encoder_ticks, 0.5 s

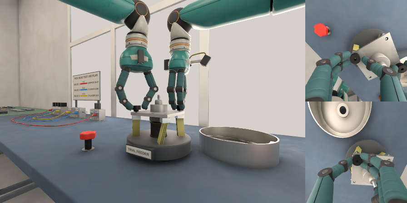R joints 126 37 -80 64 104 -95 -105, 588 -28 129, 0 0 -100, -94 34 0, 16, tips 0 -16 145, 12 17 146, -12 16 146. L joints 137 51 -100 84 -63 82 -6, 549 89 130, 0 0 -100, 47 -88 0, 25, tips 0 22 145, 12 -21 146, -12 -21 146. Torso joints 397. Base. Camera 187 9 144, 99 10 -2, 10 -99 0
3478,2465,1137,2777,3226,971,852,16,0,-16,145,12,17,146,-12,16,146,3607,2629,907,3005,1336,2977,1979,25,0,22,145,12,-21,146,-12,-21,146,397,0,0,2048

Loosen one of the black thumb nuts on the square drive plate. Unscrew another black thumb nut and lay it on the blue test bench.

3461,2464,1174,2781,3196,956,248,19,0,-18,145,12,20,146,-12,18,146,3561,2636,977,3012,1291,3012,1394,15,0,15,145,12,-15,146,-12,-15,146,396,0,0,2048
